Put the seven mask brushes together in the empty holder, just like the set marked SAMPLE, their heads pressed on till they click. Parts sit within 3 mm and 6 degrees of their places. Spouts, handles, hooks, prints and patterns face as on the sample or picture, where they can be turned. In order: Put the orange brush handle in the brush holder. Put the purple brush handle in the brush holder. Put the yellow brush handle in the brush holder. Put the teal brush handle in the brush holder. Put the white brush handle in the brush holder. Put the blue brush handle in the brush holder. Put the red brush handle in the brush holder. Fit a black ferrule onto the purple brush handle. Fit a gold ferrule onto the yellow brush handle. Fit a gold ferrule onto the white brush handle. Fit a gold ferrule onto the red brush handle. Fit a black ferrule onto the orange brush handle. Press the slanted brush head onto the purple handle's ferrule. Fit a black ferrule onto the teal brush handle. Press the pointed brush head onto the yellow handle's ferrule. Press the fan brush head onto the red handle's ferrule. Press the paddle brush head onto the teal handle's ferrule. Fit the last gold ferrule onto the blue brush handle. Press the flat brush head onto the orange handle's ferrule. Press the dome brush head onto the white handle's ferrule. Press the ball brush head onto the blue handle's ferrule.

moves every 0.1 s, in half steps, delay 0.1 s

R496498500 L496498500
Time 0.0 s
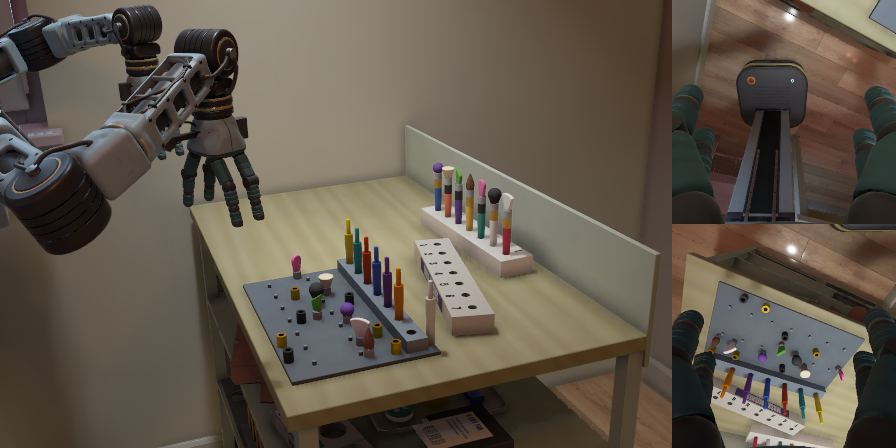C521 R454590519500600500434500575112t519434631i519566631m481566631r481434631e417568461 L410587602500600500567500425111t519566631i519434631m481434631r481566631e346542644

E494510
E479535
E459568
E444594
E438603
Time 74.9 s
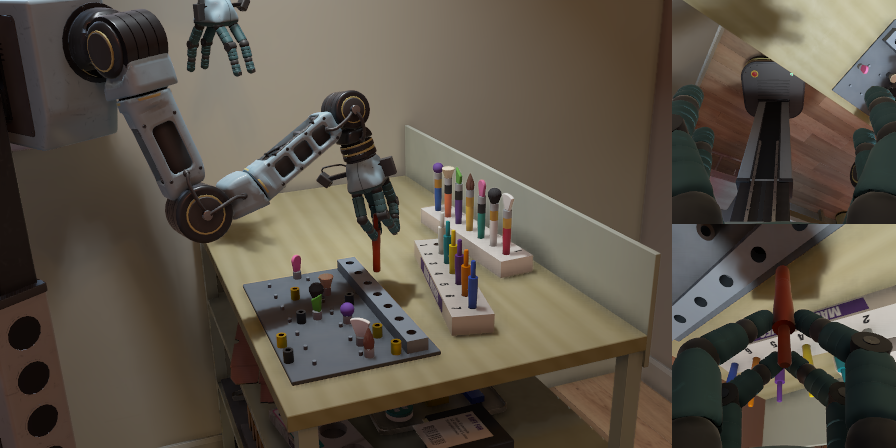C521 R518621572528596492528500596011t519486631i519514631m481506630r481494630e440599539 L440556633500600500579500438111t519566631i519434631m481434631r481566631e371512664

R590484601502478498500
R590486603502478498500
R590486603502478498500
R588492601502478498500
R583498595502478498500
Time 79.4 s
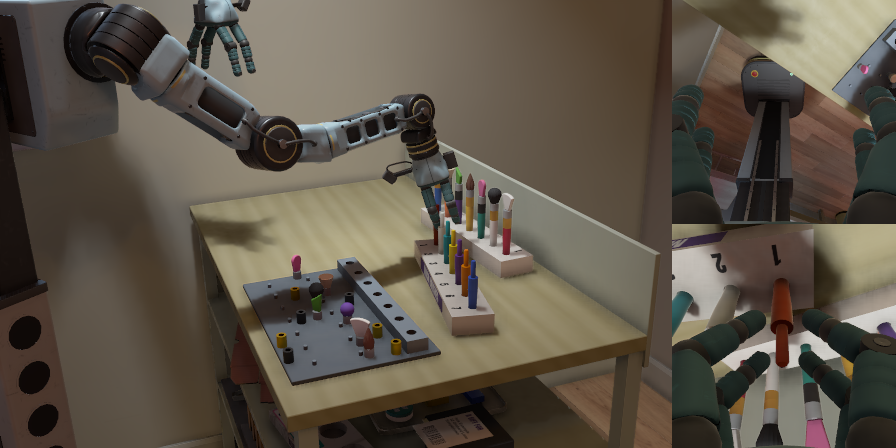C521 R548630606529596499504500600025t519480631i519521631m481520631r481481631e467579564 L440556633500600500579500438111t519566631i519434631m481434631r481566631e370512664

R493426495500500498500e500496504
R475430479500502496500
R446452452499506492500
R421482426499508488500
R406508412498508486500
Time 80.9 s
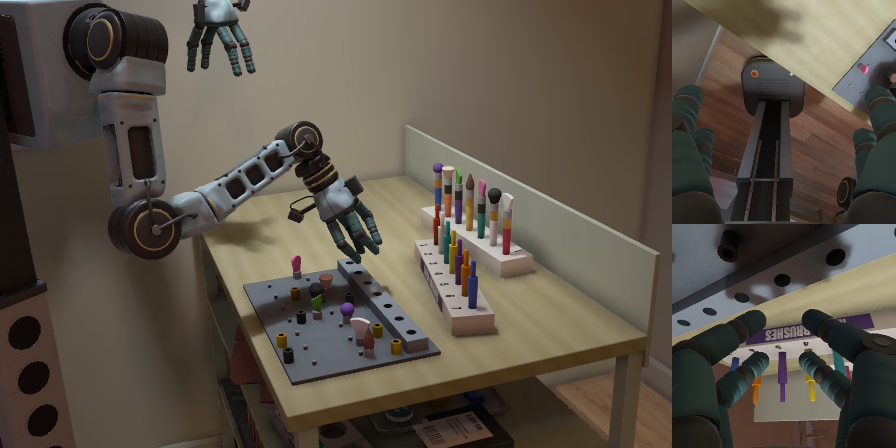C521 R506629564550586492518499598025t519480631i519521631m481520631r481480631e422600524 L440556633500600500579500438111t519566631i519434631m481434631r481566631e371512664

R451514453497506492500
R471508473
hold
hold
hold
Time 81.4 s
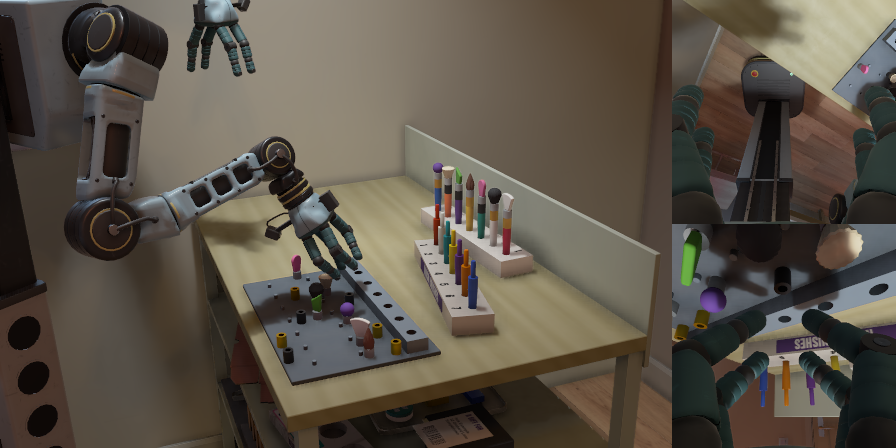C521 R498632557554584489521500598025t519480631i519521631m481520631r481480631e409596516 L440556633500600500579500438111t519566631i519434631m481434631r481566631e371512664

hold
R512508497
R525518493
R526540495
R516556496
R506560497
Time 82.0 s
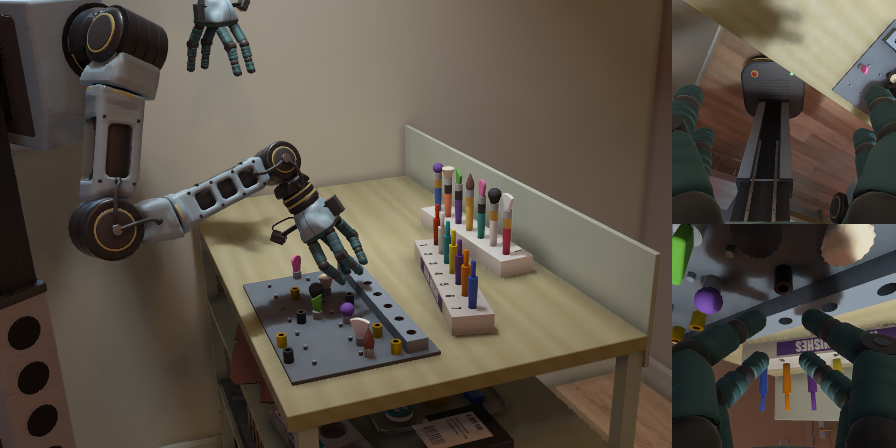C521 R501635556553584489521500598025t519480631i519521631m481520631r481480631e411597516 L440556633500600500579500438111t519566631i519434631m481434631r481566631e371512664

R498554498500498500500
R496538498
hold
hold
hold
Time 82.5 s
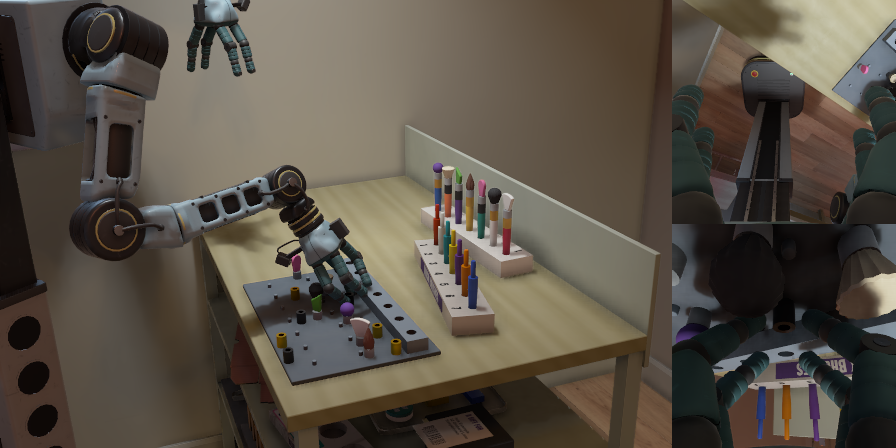C521 R502644556554584489520500598025t519480631i519521631m481520631r481480631e411597517 L440556633500600500579500438111t519566631i519434631m481434631r481566631e371512664

hold
R498498500
Rt500504500i500495499m500496500r500504500
Ri500495499
Ri500495500m500496500r500504500
Rt500504500i500496500m500496500r500504500
Rt500504500i500496500m500496500r500504500
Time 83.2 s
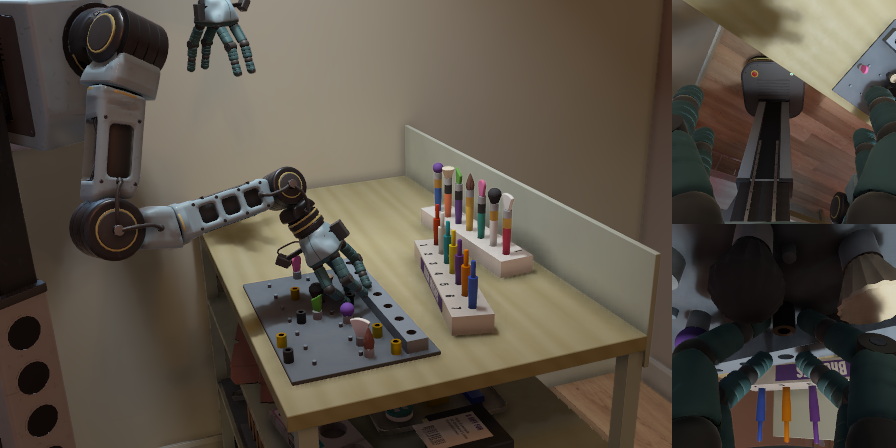C521 R502645556553584489520500598017t519483631i519517631m481517631r481483631e411597517 L440556633500600500579500438111t519566631i519434631m481434631r481566631e371512664

Ri500496500m500496500r500504500
Rt500499500i500501500m500496500r500504500
Ri500501500m500496500r500504500
Rm500496500r500504500
Rm500496500r500504500
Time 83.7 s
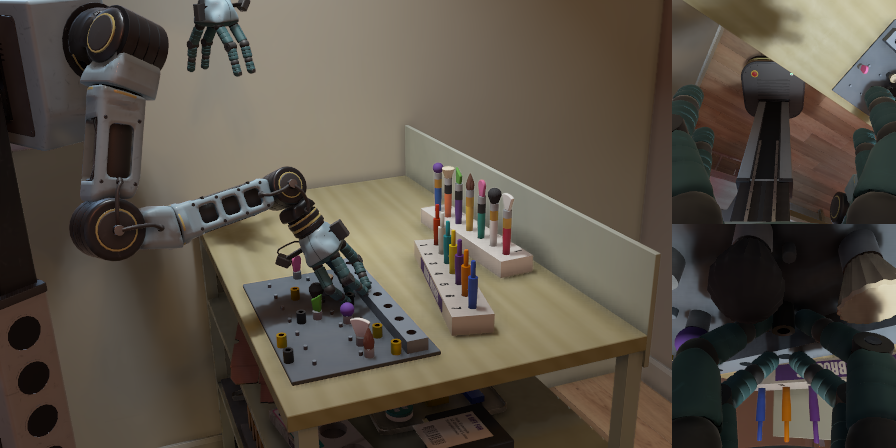C521 R502645556553584489520500598015t519485631i519515631m481511631r481488631e411597517 L440556633500600500579500438111t519566631i519434631m481434631r481566631e371512664

Rm500496500r500504500
Rm500496500r500504500
Ri500499500m500498500r500502500
Rt500503499i500494498m500496498r500504498
Rt500504500i500495500m500497500r500503500
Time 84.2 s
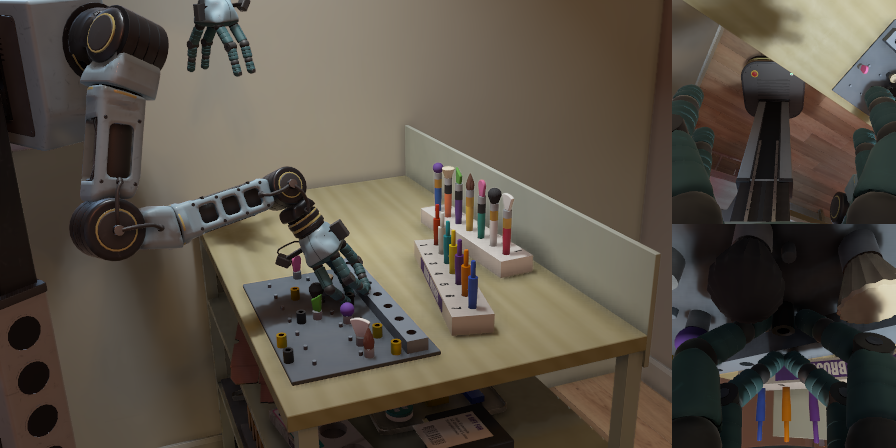C521 R502645556553584489520500598015t519484631i519515631m481507631r481493631e411597517 L440556633500600500579500438111t519566631i519434631m481434631r481566631e371512664

Rt500502500i500498500
Rt500502499i500496498m500496498r500505498
Rt500505498i500491496m500491495r500510495
R498496500t500504498i500492497m500492496r500508496
R498480500t500505498r500508496
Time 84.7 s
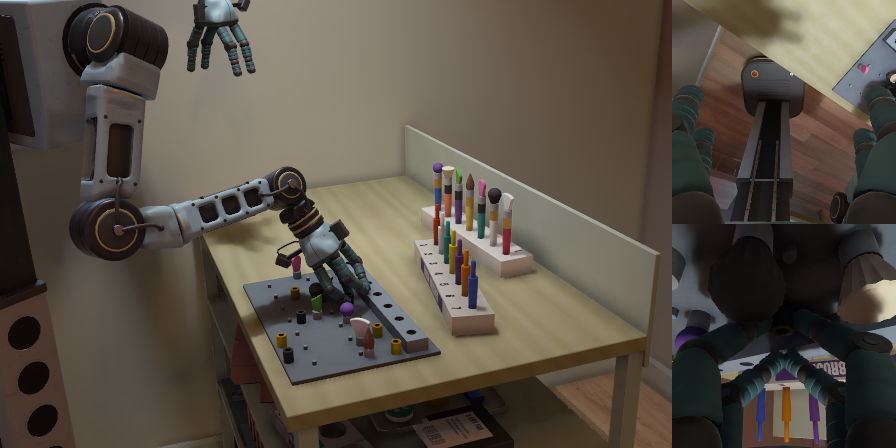C521 R502645556553584489520500598011t519486631i519513631m481506631r481494631e411597517 L440556633500600500579500438111t519566631i519434631m481434631r481566631e371512664

R498460500m500491496
R502440500i500492497
R512428501500498500500r500509496
R542428501500494500500i500491497
R573434504500488500500t500505498i500490496m500490495r500510495
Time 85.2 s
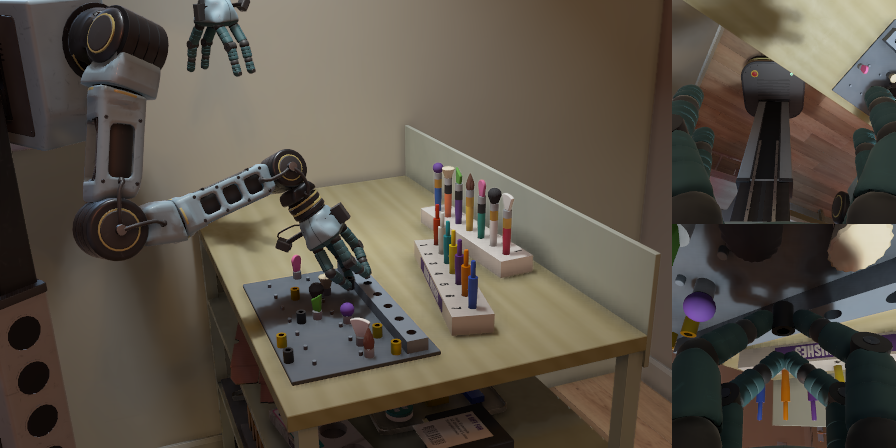C521 R503636556553584490519500598011t519486630i519513631m481506631r481494631e412597516 L440556633500600500579500438111t519566631i519434631m481434631r481566631e371512664

R597440505500484500500
R607442506500480500500t500506498m500489495
R611444506500480498500
R611444506502480498500i500489496r500511495
R611444506500480498500
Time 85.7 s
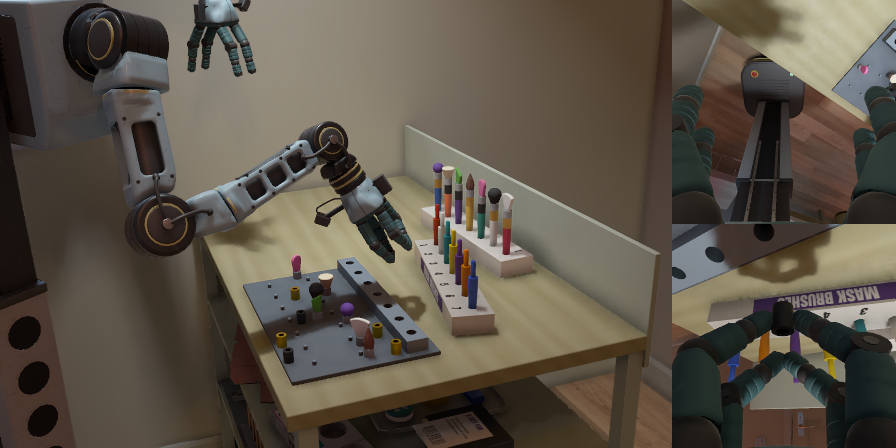C521 R523625557554584496508500600011t519486630i519513631m481506631r481494631e430597518 L440556633500600500579500438111t519566631i519434631m481434631r481566631e371512664

R611444506500480498500e601474523
R609446504500482498500t500507498i500490496
R603454505502482500500
R583472503502486500500
R559492502502490498500
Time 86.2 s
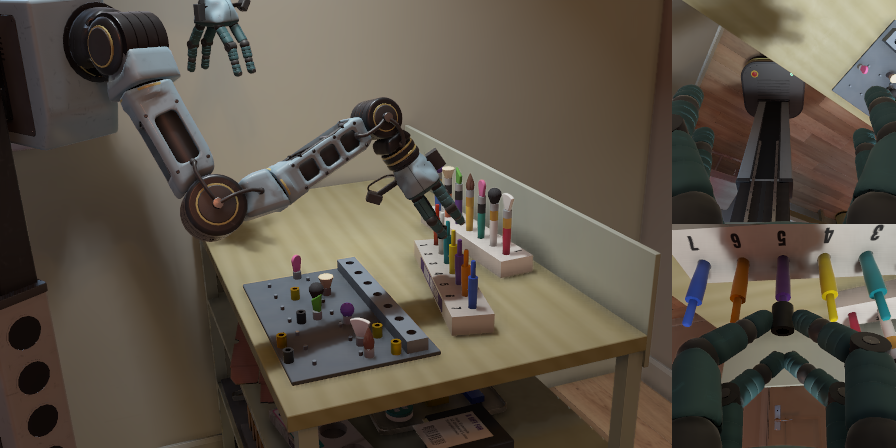C521 R545615559554584503495500600011t519486631i519513631m481506631r481494631e449592521 L440556633500600500579500438111t519566631i519434631m481434631r481566631e370512664

R532502500500494498500
hold
hold
hold
hold
R496502500
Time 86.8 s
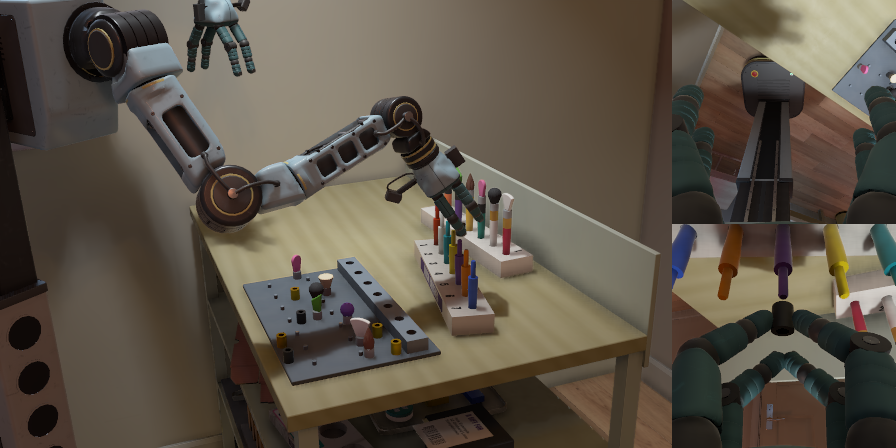C521 R551615559554584505492500600011t519486631i519513631m481506631r481494631e455589523 L440556633500600500579500438111t519566631i519434631m481434631r481566631e370512664

R494506501
R494508501
R494506501
R496506500
R496506500
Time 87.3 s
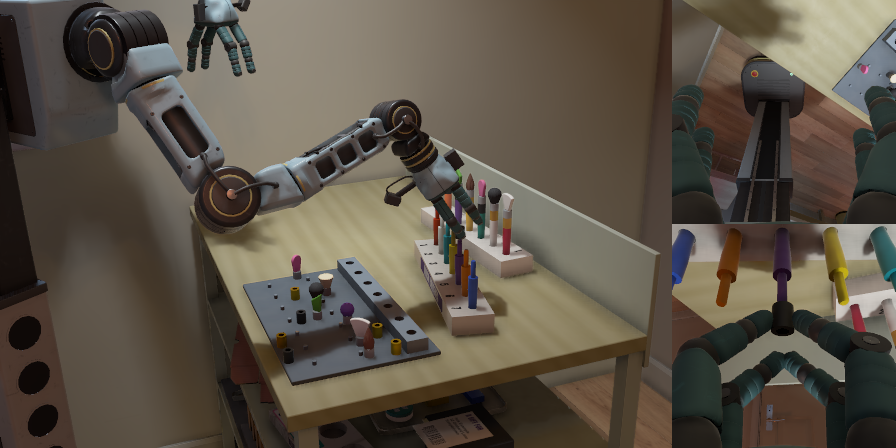C521 R551616559554584505492500600011t519486631i519513631m481506631r481494631e455590523 L440556633500600500579500438111t519566631i519434631m481434631r481566631e370512664

R498508498
R498506498
R498506498
R496506500
hold
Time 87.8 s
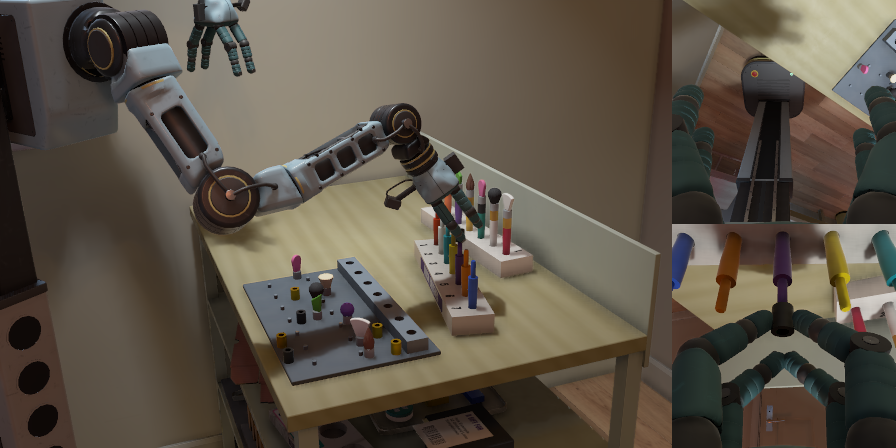C521 R551618559554584505492500600011t519486631i519513631m481506631r481494631e454590523 L440556633500600500579500438111t519566631i519434631m481434631r481566631e370512664

hold
hold
Rt500510496i500485494m500484492r500516492
Rt500520490i500471483m500470480r500530480
R498504498t500530481i500458467m500459463r500541463
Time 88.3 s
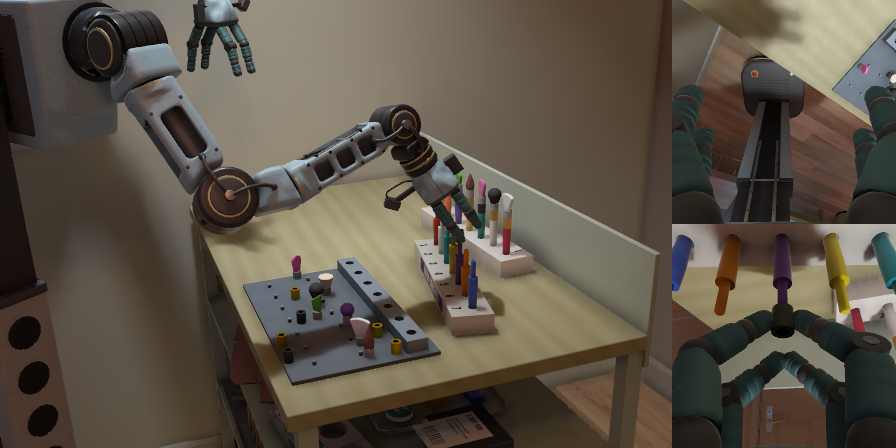C521 R551618559554584505492500600010t518486630i519512631m481505631r481495631e454590523 L440556633500600500579500438111t519566631i519434631m481434631r481566631e371512664

R498506498t500531479i500456463m500457459r500543459
R498508498t500530480r500542459
R498508500t500529481i500456462
R500510500
R500512500t501529482
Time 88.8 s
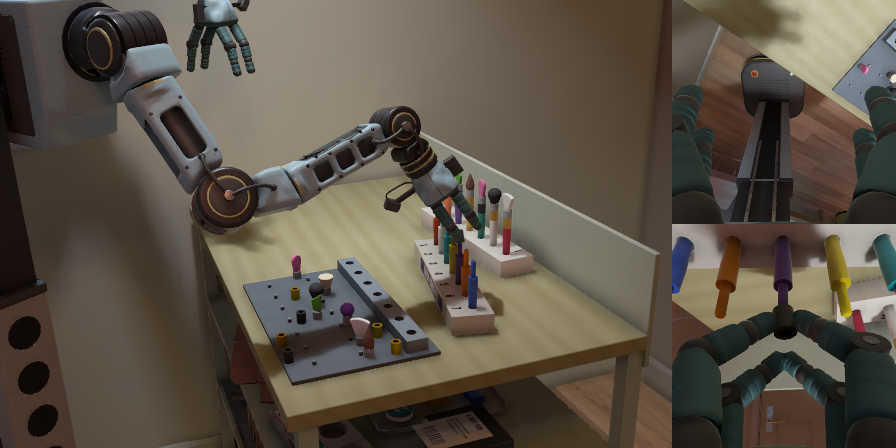C521 R551619559554584505492500600008t518489629i519512630m481504630r481495630e454590523 L440556633500600500579500438111t519566631i519434631m481434631r481566631e370512664

R500514500
R500516500
R500520500
R500526500
R500528498
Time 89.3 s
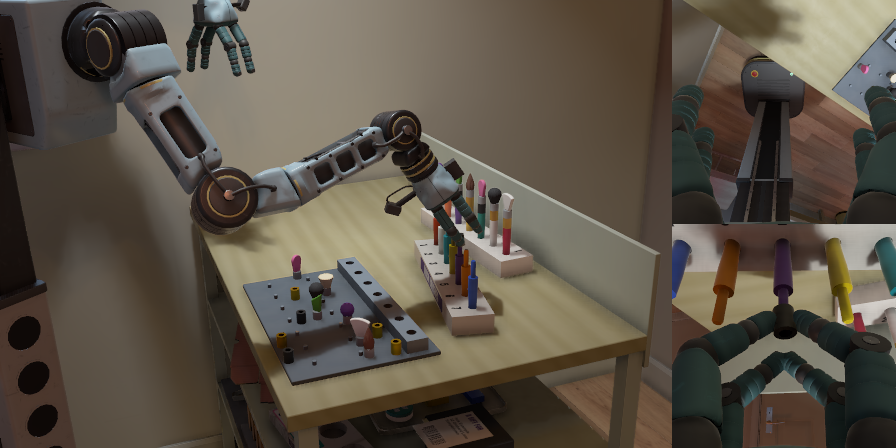C521 R551621559554584505492500600008t519489629i519512630m481504630r481495630e454590523 L440556633500600500579500438111t519566631i519434631m481434631r481566631e371512664

R498530498
R498532500
R498532500
hold
hold
